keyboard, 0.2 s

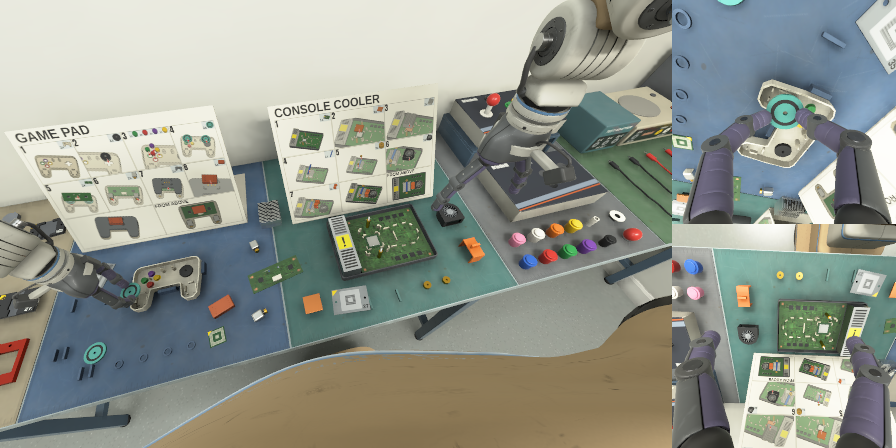R 243 357 293, 0 100 0, -97 0 -25, 126, tips 0 -74 146, 0 74 147. L -451 560 197, 8 99 9, -66 -1 75, 24, tips 0 20 146, 0 -20 147. Base. Camera 627, 0 84 55, 100 0 0

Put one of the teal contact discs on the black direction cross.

R> d1 L> d43 f2 w35 k3 q10 j2 x15
